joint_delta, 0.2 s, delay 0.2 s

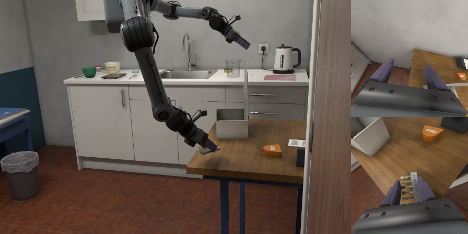R joints 18 69 -95 92 27 2 -124, 318 -355 61, 61 40 -68, 55 -84 0, 46. L joints 64 66 -76 115 -33 -34 -80, 594 257 398, 76 -20 -62, -25 -97 0, 81. Torso joints 677. Base. Camera 195 -1681 572, 0 96 -28, 100 -1 -5

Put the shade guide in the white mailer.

R577516517623371444433490 B500500500
